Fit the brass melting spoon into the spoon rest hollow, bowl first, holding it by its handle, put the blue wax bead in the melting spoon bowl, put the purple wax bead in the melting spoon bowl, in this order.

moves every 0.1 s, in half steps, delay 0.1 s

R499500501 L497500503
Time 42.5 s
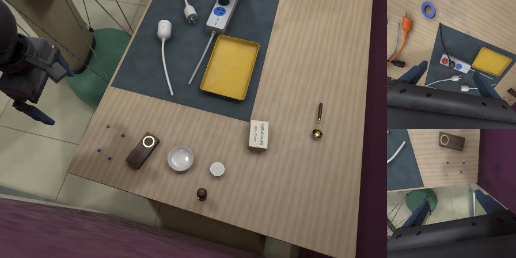C568 R421620313500600500483500401110e303521323 L540605430500600500483500402110e508578549

Re500516489
Re495536480
R497500503e489552474
R497500503e489556474
Re492556474
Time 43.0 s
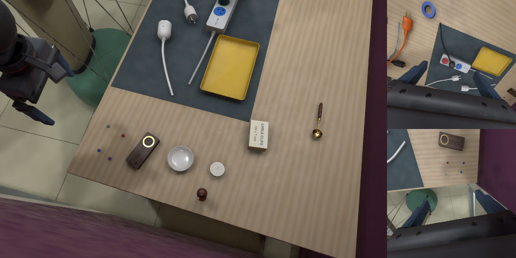C568 R421620313500600500483500401110e300530319 L540605430500600500483500402110e508578549

Re493554476
Re493554476
Re495554477
Re499552479
Re498552480
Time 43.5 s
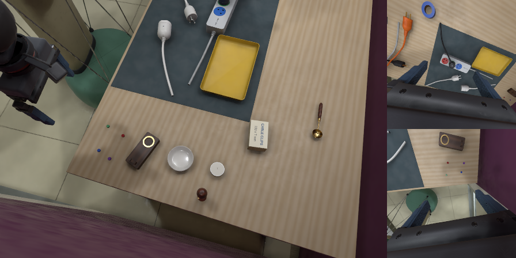C568 R421620313500600500483500401110e297543315 L540605430500600500483500402110e508578549

Re502548482
Re502550482
Re502550482
Re503550483
Re505546485
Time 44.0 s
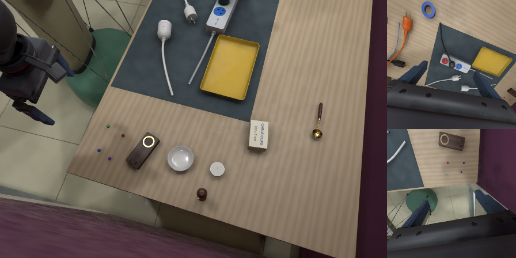C568 R421620313500600500483500401110e295554311 L540605430500600500483500402110e508578549

Re506544486
Re506544486
Re507540487
Re507542487
Re509540489
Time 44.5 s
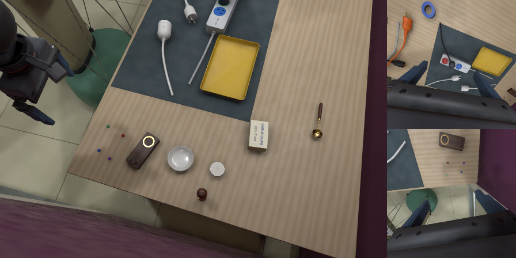C568 R421620313500600500483500401110e295565309 L540605430500600500483500402110e508578549

Re509538489
Re507534490
Re510536490
R500500503500500500460e510534490
R513502504500496500460e521518488
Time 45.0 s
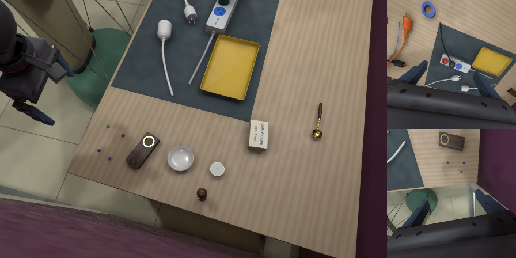C568 R421620313500600500483500401107e295574307 L540605431500600500483500402110e508578549

R530508505500492500460e539506482
R558514508500486500460e568516470
R585518510500478500465e597534459
R603524512500474500500
R610526511499472499500 L500502503
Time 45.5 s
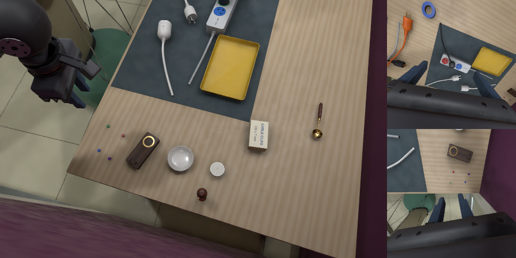C568 R438623314500600501498501400032e313579299 L540605430500600500483500402110e508578549

R612526512499470499500 L499500504
R610524513499472499500
R613524513499472499500 L497498503
R614526512499470499500
R613526511499470499500
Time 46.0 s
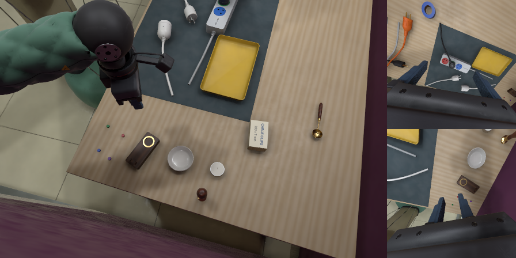C568 R468630317500600500524501403032e345591294 L541605430500600500483500402110e508578549

R614526512499472499500e623538501
R612524512499472499500
R612522512499472499500
R613524511499470499500
R613524511499470499500
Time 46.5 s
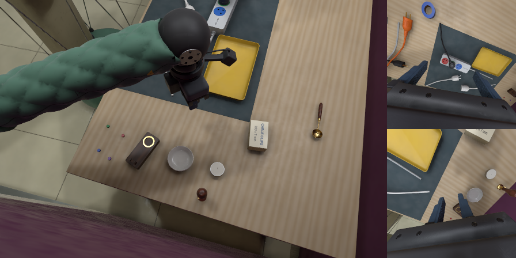C568 R497637319500600501548501412032e375600296 L541605430500600500483500401110e508578549

R613524511499470499500
R610524511499472499500 L497500503
R612524512499472499500e612518539
R612524512499472499500e612514545
R613524511499472499500e612510550
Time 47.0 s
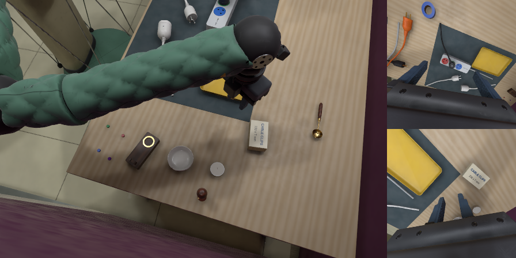C568 R527643322499600501569501428032e404606305 L541605430500600500483500402110e508578549

R610524511499472499500
R612522509497472497500
R613524511497470497500
R613524511499470499500
R613524511499472499500
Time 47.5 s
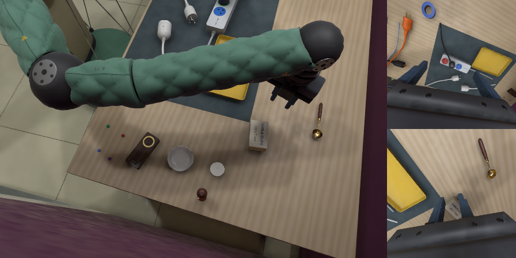C568 R557650325499600501586501448032e432608321 L541605430500600500483500402110e508578549

R612524509499472499500
R607526508497472497500
R589524506497476497500
R569526506497482497500
R545524504
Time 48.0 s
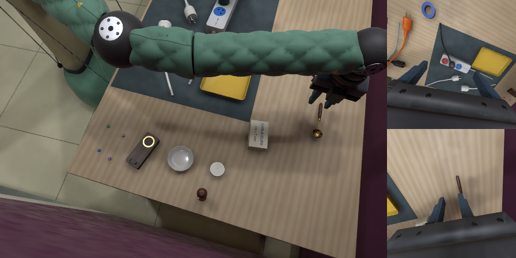C568 R583658327499600501595501469032e458606346 L541605430500600500483500402110e508578549

R527522502497496497500
R510516499
R500506500499500499500
hold
hold
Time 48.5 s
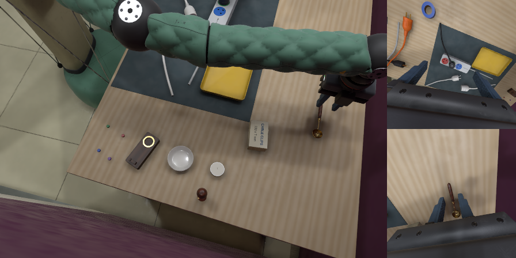C568 R587661327500600500596500470032e462606352 L540605431500600500483500401110e508578549

hold
R497500503
R497502506
R500512514
R501524521
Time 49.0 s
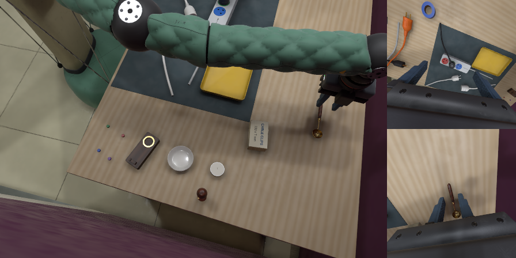C568 R587662328500600500595500470032e462606352 L540605430500600500483500402110e508578549

R501536521
R500540514
R498532507
R496520504
hold
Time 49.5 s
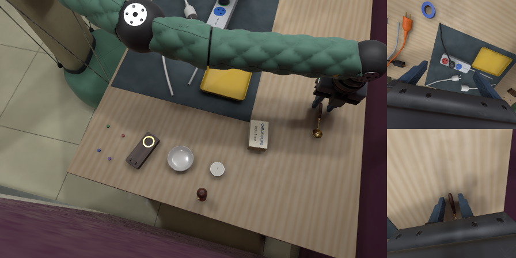C568 R588670330500600500595500470032e463610354 L541605430500600500483500402110e508578549

hold
R497498503500500500475
hold
hold
hold
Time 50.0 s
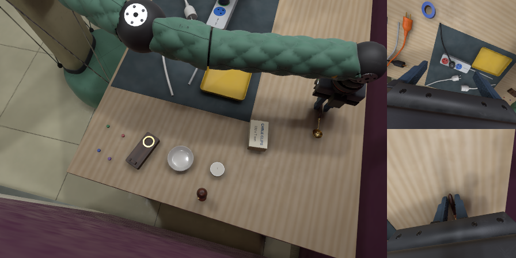C568 R588671330500600500595500470009e463610355 L541605431500600500483500401110e508578549

hold
hold
R490484501500500500497
R486470500
R483462497500504500500
R482462498501510499500
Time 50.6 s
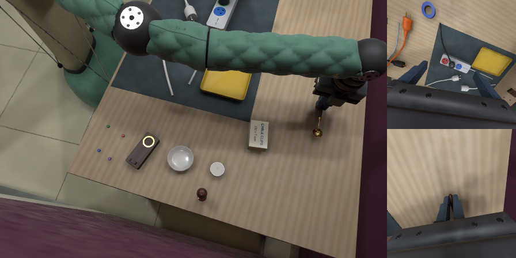C568 R586666330500600500595500469009e461609351 L540605430500600500483500402110e508578549

R473454495501526499500
R461446491501540499500e472488460
R445440486501554499500e454488444
R425440480501564499500
R414456474503566500500
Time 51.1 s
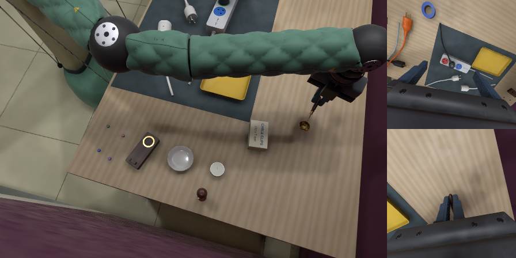C568 R574652326502600500576499435009e447607334 L540605430500600500483500402110e508578549

R407474473504566499500
R403488471504568499500
R402496470501566499500e412516438
R403500471501566499500e415510443
R402500470501568499500
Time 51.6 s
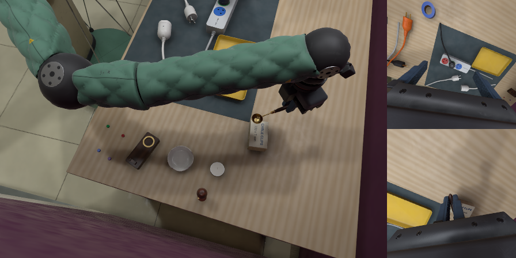C568 R550649318504600500526499404009e422611315 L541605430500600500483500402110e508578549

R403502471501566499500
R399500470501568499500
R399500470501566499500
R399500467501568499500
R400500468500568497500
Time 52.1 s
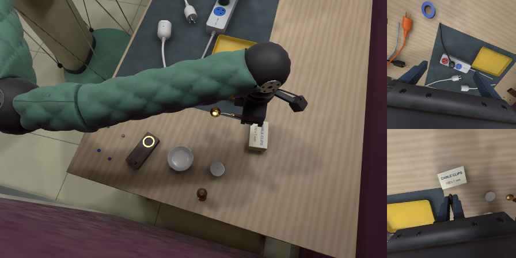C568 R525649310506600498467500406009e397612303 L540605430500600500483500402110e508578549

R402500470500566497500e410484470
R402500470499566499500e414480474
R400500468500566500500e416480479
R400502468500566500500e415476481
R400500468499566499500
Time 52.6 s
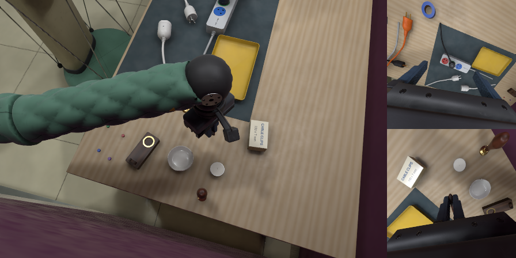C568 R499649301505600493419500441009e371606296 L540605430500600500483500402110e508578549

R402498470499566499500
R400498468497566500500
R400498468497568500500
R399500470497568500500
R400502471499566501500
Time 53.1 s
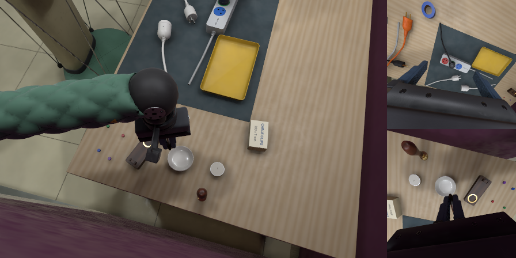C568 R474649293501599489400500497009e347596294 L540605430500600500483500402110e508578549

R399508470499566501500
R407518473499562501500
R417526477499558501500
R439530483499548501500
R462530489499534501500
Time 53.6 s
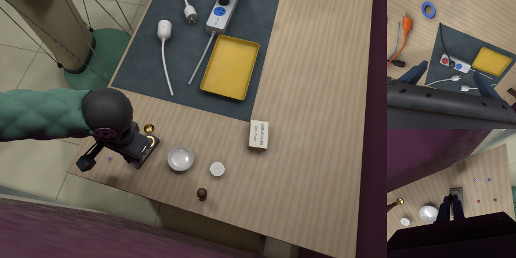C568 R452654286494599489413500549009e330585295 L540604431500600500483500401110e508578549

R477528497500518500500
R486522500
R492512500
hold
hold
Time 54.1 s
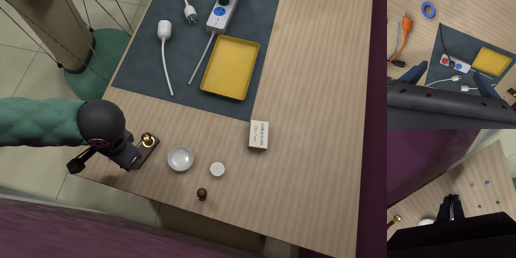C568 R448659285493599489417500556009e328583296 L540605430500600500483500402110e508578549

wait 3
R500500506
hold
hold
R499498501
hold
R499500501
R499510501
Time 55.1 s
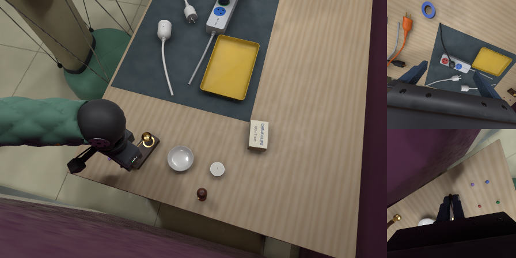C568 R449659285493599489417500556009e328583296 L540605430500600500483500402110e508578549

R499522499501500499500
R499526499503498497500
R499522499
R499516501
R497512503501500499500
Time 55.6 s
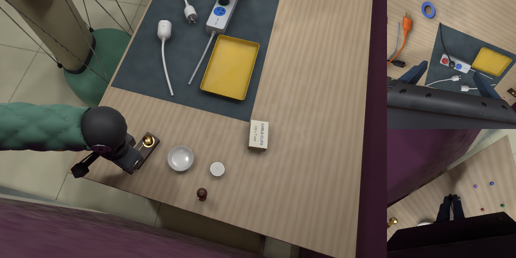C568 R449664285494599491416500555009e329584296 L540605430500600500483500402110e508578549

R499510501503500497500
R497508500506500494500
hold
hold
hold
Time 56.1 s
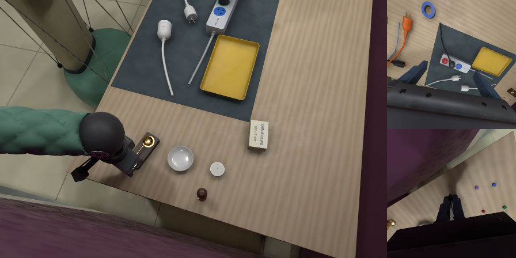C568 R448666284496600494416500555009e327583296 L541605430500600500483500402110e508578549

hold
hold
hold
R499500501
hold
hold
hold
R497500503500500500519
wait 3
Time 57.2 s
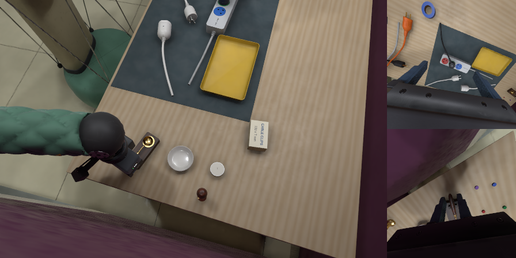C568 R448666284496600494416500555028e327583296 L540605430500600500483500402110e508578549

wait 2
R493486504
R486472508
R466460519501500499500e466482508
R446458533504500499500
R426470544507500496500
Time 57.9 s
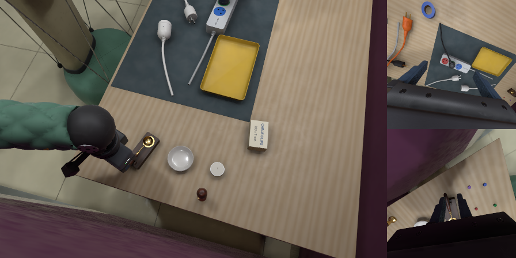C568 R442659288497600495416500555028e320578298 L540605430500600500483500402110e508578549

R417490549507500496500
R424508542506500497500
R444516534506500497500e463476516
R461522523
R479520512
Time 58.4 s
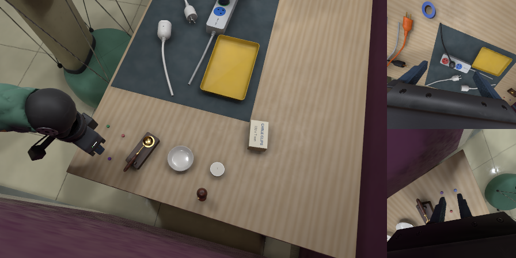C568 R426660297500600500416500555028e306567304 L541604431500600500483500401110e508578549

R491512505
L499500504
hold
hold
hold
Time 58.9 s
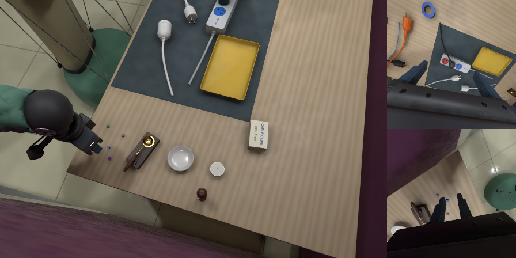C568 R425662298500600500416500555028e305567304 L540605430500600500483500402110e508578549

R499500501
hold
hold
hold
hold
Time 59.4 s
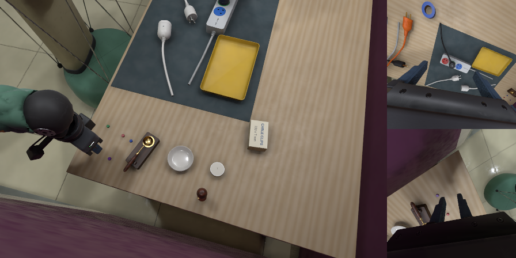C568 R425662298500600500416500555028e305567304 L540605431500600500483500401110e508578549

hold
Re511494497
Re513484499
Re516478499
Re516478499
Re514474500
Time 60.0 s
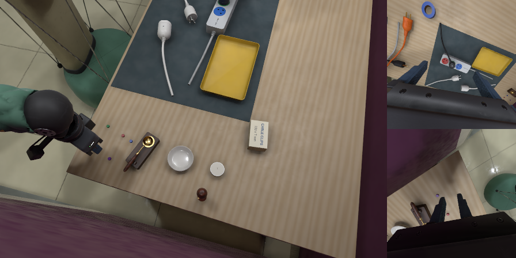C568 R425662298500600500416500555028e307562304 L541605431500600500483500402110e508578549

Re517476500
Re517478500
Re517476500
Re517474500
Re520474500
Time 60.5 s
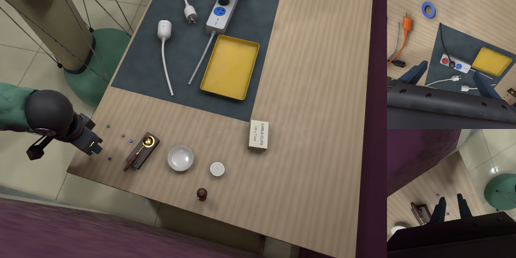C568 R425662298500600500416500555028e310554305 L540605431500600500483500402110e508578549

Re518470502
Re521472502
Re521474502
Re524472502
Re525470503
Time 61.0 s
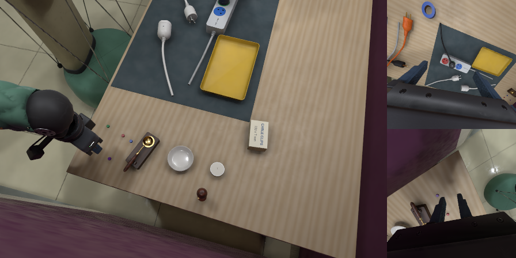C568 R425662298500600500416500555028e315545306 L540605431500600500483500402110e508578549

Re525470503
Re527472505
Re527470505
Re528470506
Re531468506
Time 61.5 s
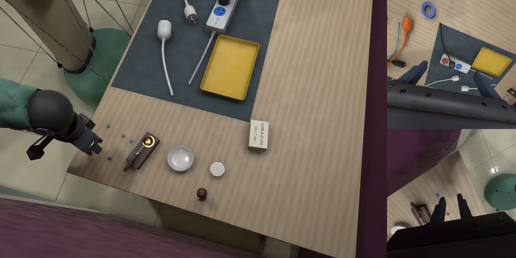C568 R425662298500600500416500555028e321536309 L541605431500600500483500402110e508578549

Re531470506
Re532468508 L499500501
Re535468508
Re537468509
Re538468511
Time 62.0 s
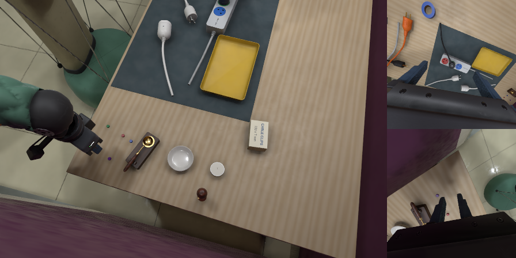C568 R425662298500600500416500555028e329526312 L541605430500600500483500402110e508578549

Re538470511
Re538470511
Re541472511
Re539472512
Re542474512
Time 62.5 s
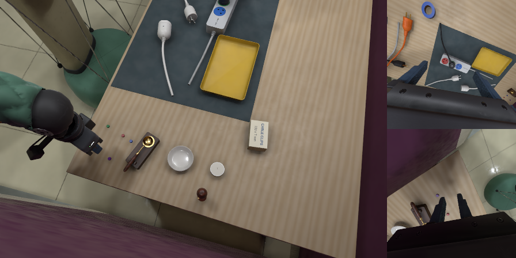C568 R425662298500600500416500555028e339516316 L541605430500600500483500402110e508578549

Re544474514
R506498506
R520494509e513508493
R525494509500504500500
R521496507500510500500
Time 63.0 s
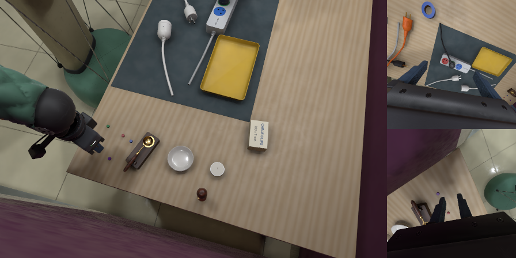C568 R428661299500600500416500555028e345513317 L541605431500600500483500402110e508578549

R517498509500522500500
R520498509500538500500
R524498510500552500500
R527498510499560499500
R528498512499564499500e563480517
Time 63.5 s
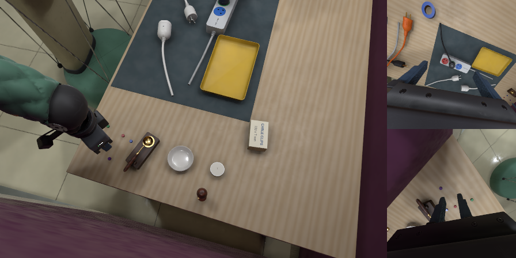C568 R434661301499600500438499578028e354510319 L541605430500600500483500402110e508578549

R527500510500566500500e573476521
R528500512500566500500e586474528
R530500510499566499500e581476530
R530500510499564499500e574482528
R527500510501562499500e576484530
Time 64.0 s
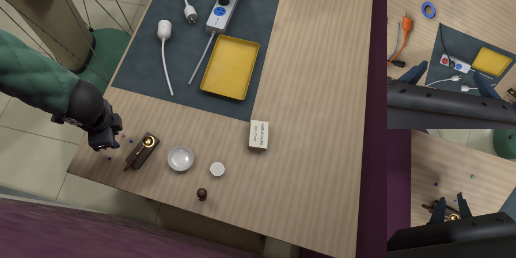C568 R441661303500600500492500600028e373503327 L541605430500600500483500402110e508578549

R524500510501556499500e593478544
R520502509500544500500e597480549
R513504507500528500500e573490535
R510504504499514499500e544500516
R506504503499504499500e521506502
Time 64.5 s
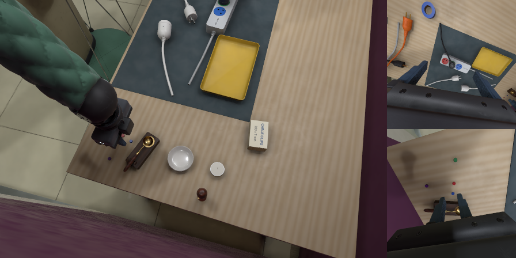C568 R447661305500600500531500595028e391498337 L541605431500600500483500402110e508578549

Re511508497
hold
hold
R499512501
R499526501
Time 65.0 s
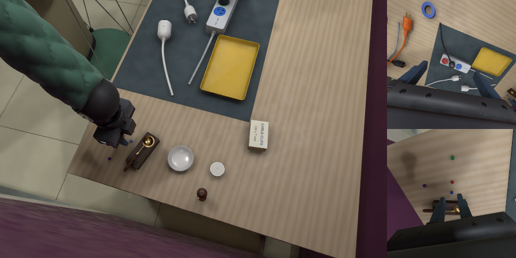C568 R448662305500600500532500595028e392499337 L541605431500600500483500401110e508578549

R497536503
R500536503
R499528504
R499518501e523518495
R497508503
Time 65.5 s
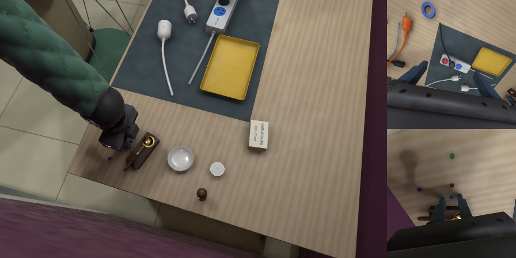C568 R448670305500600500532500595028e397503335 L541605430500600500483500402110e508578549

hold
hold
R499500501500500500480
hold
hold
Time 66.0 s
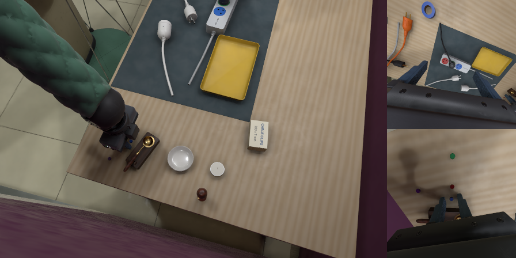C568 R448671305500600500531500595009e397504335 L541605430500600500483500402110e508578549

hold
R499500501500500500497
hold
hold
hold
R503486503
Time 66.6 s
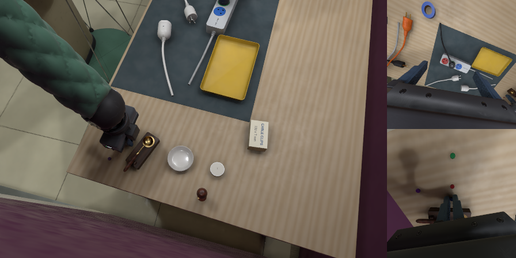C568 R448671305500600500531500595008e397504335 L541605430500600500483500402110e508578549

R508470500
R521448499
R534436498
R548454495
R555486494
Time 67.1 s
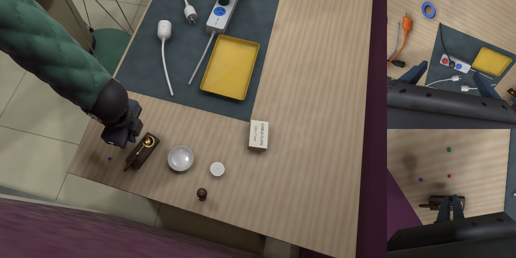C568 R455659304500600500531500595008e394499338 L540604431500600500483500401110e508578549

R548516495e545528495
R530528496
R513524499
R504514501
R500506503
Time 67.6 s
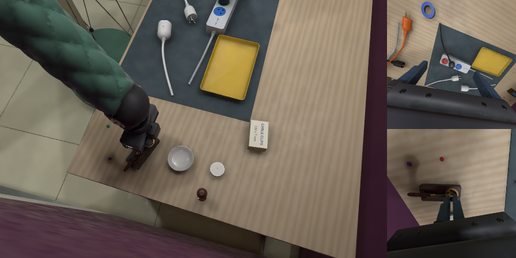C568 R462664303500600500531500595008e401503337 L541605430500600500483500402110e508578549

hold
R500502503
hold
hold
L497500503
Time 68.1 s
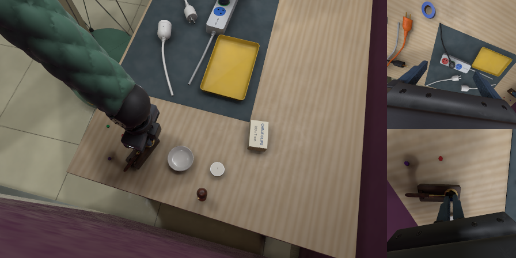C568 R462665303500600500531500595008e402504337 L541605430500600500483500402110e508578549

R497498503500500500511
hold
R499500501
hold
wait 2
R493488501
